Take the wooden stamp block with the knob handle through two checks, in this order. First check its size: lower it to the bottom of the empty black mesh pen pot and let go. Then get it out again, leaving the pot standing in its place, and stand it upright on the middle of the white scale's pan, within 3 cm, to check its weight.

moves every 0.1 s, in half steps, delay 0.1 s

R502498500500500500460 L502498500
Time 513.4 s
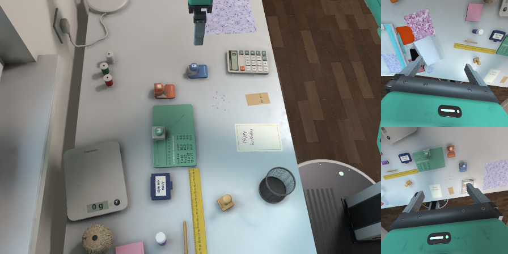C564 R509641385500600500493500600110e587602435 L514663235500600500494500600110e590621182

R507506491500498500460
R512516473500496502460
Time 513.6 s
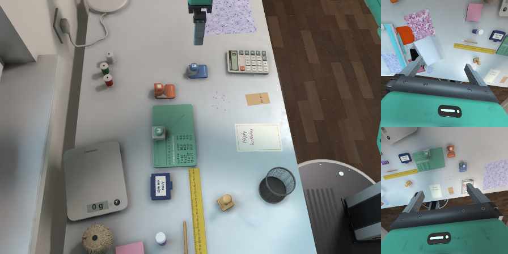C564 R509643383499600500492500600078e586602435 L514663235500600500494500600110e590621182

R518532453500494502460
R526546434500490502478
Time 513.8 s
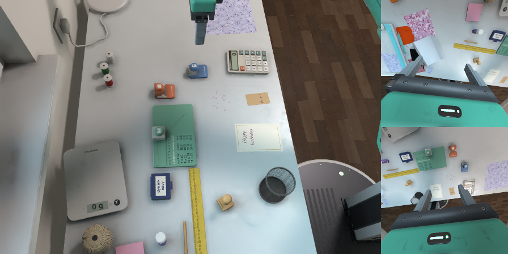C564 R511645379499600500490500600050e586603434 L514663236500600500494500600110e590621182

R529554420500486502500e481504482
R531558416498486502500e478502476
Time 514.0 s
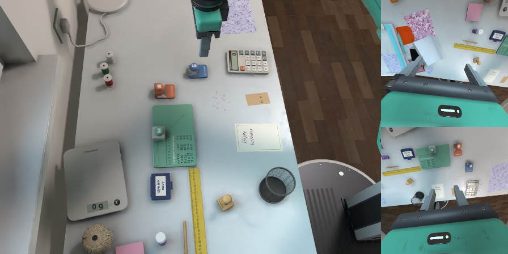C564 R514654368498600500483500599048e584603433 L514663236500600500494500600110e590622182

R531558416498486502500e474504474
R531558416498488504500e471506469
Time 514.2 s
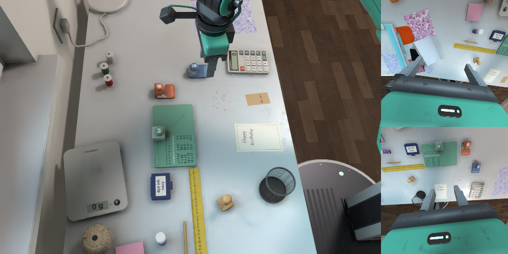C564 R517659361497600499480500598048e582604430 L514663235500600500494500600110e590622182

R531558416498488504500e467506465
R531556418498486502500e465508461
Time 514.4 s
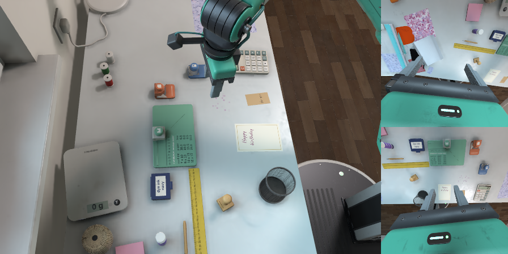C564 R520665352496600499475500597048e578604427 L514663235500600500494500600110e590621182

R531558416500486502500e462510454
R531560416500486502500e460510448
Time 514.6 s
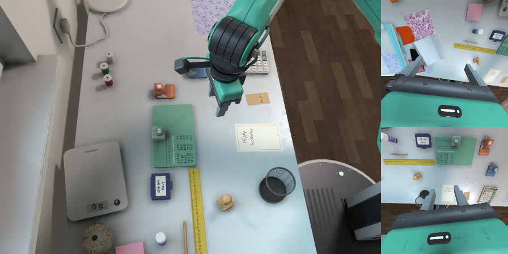C564 R523672342495600499470500595048e574605422 L514663235500600500494500600110e590621182

R531558416498486502500e463510445
R531558418498488504500e463512441
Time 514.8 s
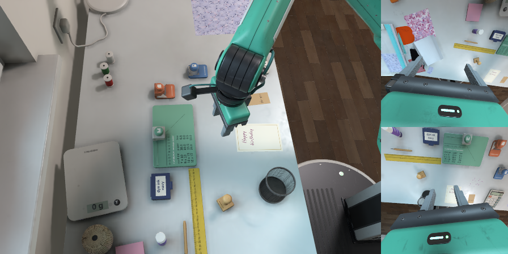C564 R526679333495600498465500594048e570605415 L514663235500600500494500600110e590621182

R531558418498488504500e461516436
R531558418498486502500e462518432
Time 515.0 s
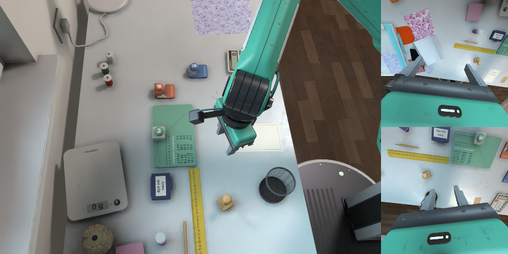C564 R530686323494600497461500592048e566607408 L514663235500600500494500600110e590621182

R531564422498486502500
R528570430498488502500
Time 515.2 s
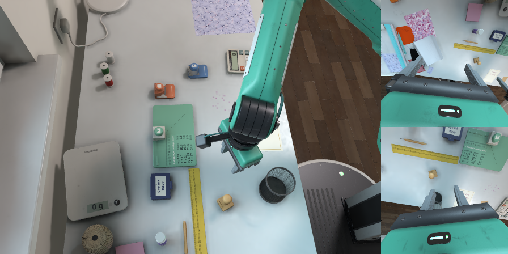C564 R534695312493600497455500589048e562609401 L514663235500600500494500600110e590621182

R521568448498492502500
R513560471500496502500
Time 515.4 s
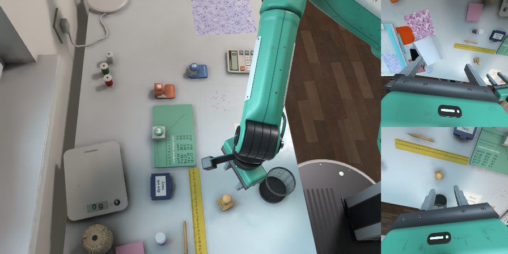C564 R535701308493600496453500588048e559612394 L514663235500600500494500600110e590621182

R507540489500498502500e488518479
R504516498e495508492
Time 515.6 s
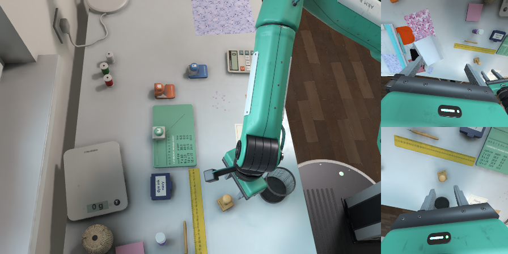C564 R536706306492600496452499588048e558614392 L514663235500600500494500600110e590622182

Re498504500
hold
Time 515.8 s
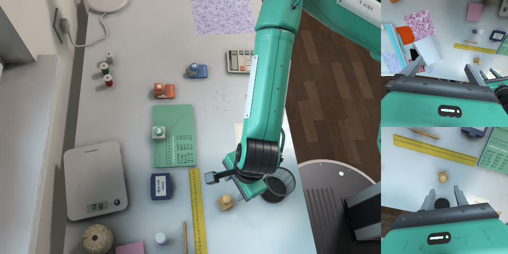C564 R536707306492600496452499588048e557614392 L514663235500600500494500600110e590621182

hold
hold
hold
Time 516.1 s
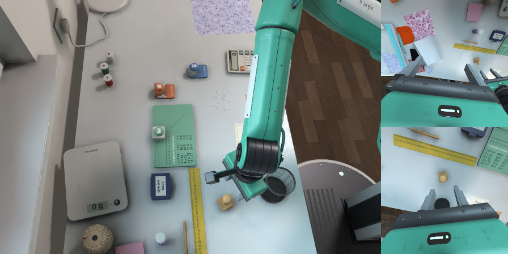C564 R536707306492600496452500588048e557614392 L514663235500600500494500600110e590622182

hold
R502498504
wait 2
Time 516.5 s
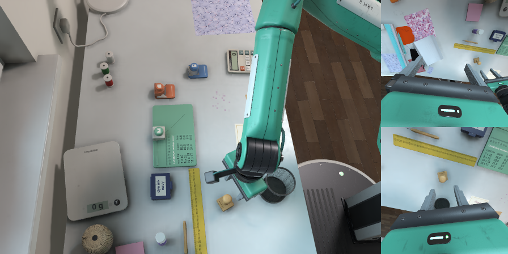C564 R536707306492600496452500588048e558614392 L514663235500600500494500600110e590622182

hold
R502510498498500502500
R500528496495500506500
